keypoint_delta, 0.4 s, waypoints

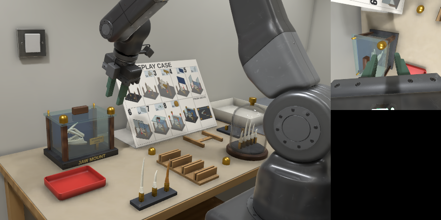R -142 236 951, -26 93 27, 74 36 -56, 37. Base. Camera 436, 1 27 96, 100 -4 0

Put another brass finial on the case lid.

R559513528497509473524493535 B500500500
